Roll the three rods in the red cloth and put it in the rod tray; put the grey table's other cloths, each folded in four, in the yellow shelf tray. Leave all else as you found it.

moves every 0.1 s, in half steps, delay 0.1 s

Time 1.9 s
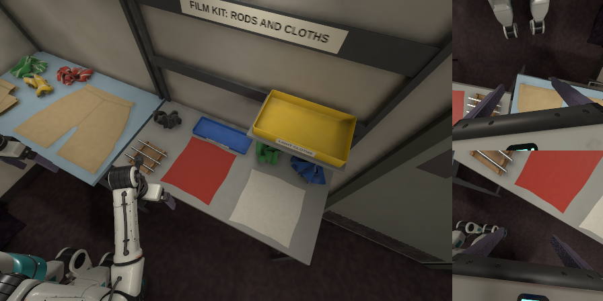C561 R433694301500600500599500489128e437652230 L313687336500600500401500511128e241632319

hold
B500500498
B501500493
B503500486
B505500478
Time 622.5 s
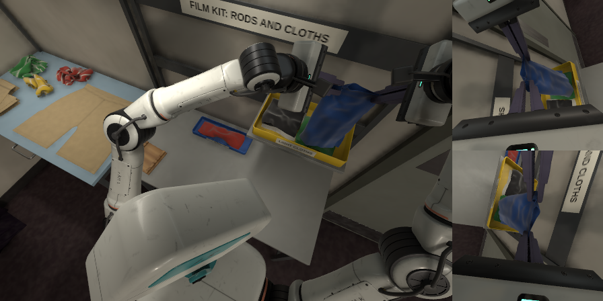C561 R592594338511580559523440577003e579599251 L569592344580549533481575437011e448592316

R497492495498500500500 L496492493498498500500
R497494495 L497494495
hold
hold
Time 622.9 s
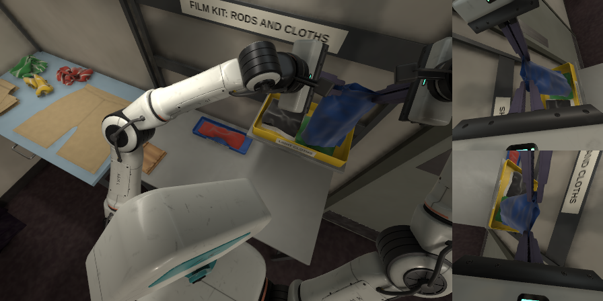C561 R591593336510581558523441577003e577597252 L568591343580550534481574436011e448591315

hold
hold
hold
hold
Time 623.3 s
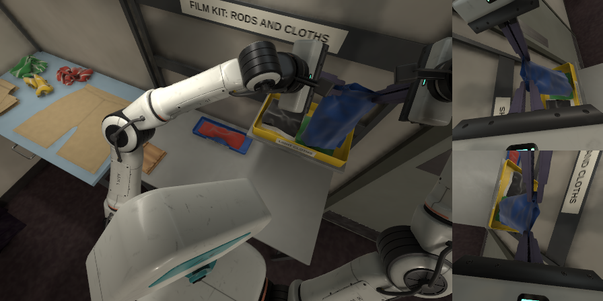C561 R591593336510581558523441577003e577597251 L568591343580550534481574436011e448591315

hold
hold
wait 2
R500500498498498500500 L500502498500498500500
R499502496498496500500 L499504494
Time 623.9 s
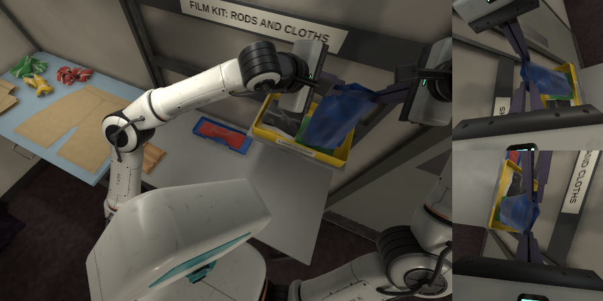C561 R591593336510581558523441577003e577597251 L568591343580550534481574436011e448591315

L496504493500496500500
R499504496498496500500 L497504495
R499504496498496500500 L499504496500496502500
R502506498498496500500 L499506496500496502500
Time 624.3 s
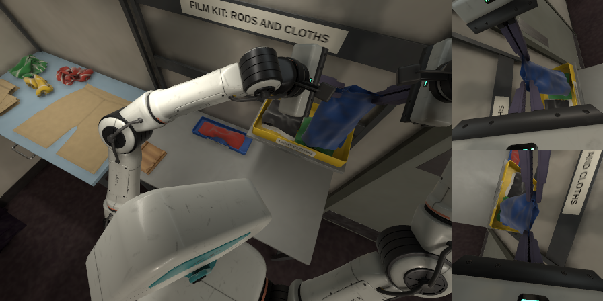C561 R591593336509581558521442579003e577598252 L568591342579550535483574435011e447591314

R502508498498496500500 L501508496502496500500
R502508500498496500500 L502508498502496500500
R502510502 L502508502
R505512503 L505510503
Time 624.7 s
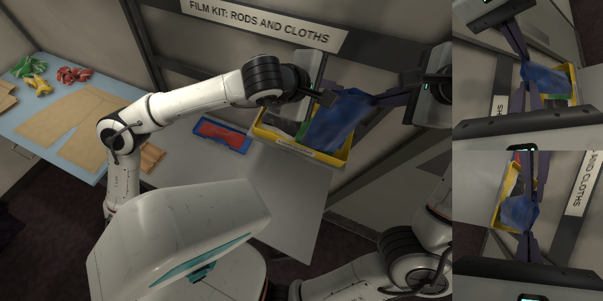C561 R591595335507582557519443580003e578598252 L568593341578549538484575435011e447590312

R507514507 L507510507
R508512511 L508508511
R509510516 L507506517
R510510518 L510504518
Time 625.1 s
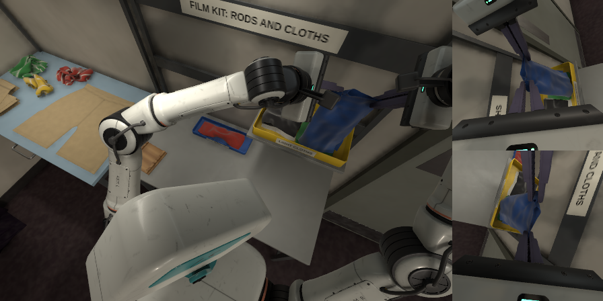C561 R593597337507582557519443580003e580600252 L569595342578550538484575435011e448590313

R510510520 L510506520
R510510520 L513508522502502500500
R511508522502502500500 L511508526
R511508524502504500500 L511510526502502498500
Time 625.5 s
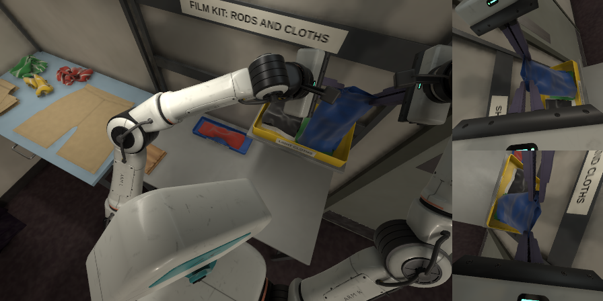C561 R595600341506582556519443580003e579601255 L572596347578550538484575436011e450592315

R511510524 L511512524502502498500
R511512524502502500500 L509514527502502500500
R511514524e496502509 L510516529500502500500
R511516524502502498500 L511520526500502500500
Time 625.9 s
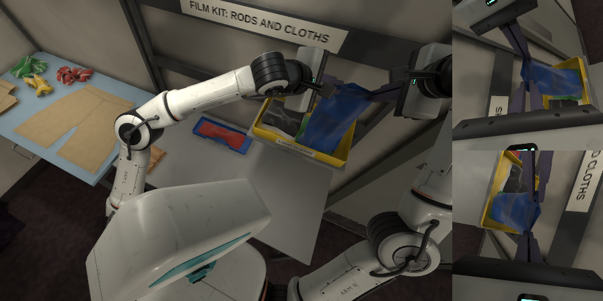C561 R597602346508582557521442579003e578602259 L574599353579548538484576437011e452595318

R509516525502504500500 L511522526500502500500
R511520524502504500500 L511522526502502500500
R511522524502502500500 L511522526502504500500
R513522522502502500500 L511524526502504500500
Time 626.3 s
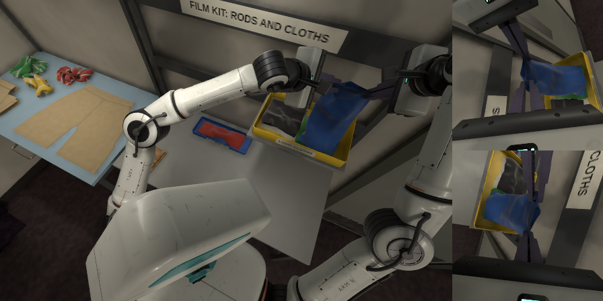C561 R599606352509581558522441578003e578603261 L577603358580548536483576437011e454599322

R511522522502504500500 L511524524
R510522520502504500500 L511524524502502500500
R510522518502504500500 L511522522502504500500
R510522518502504500500 L511522522500504500500
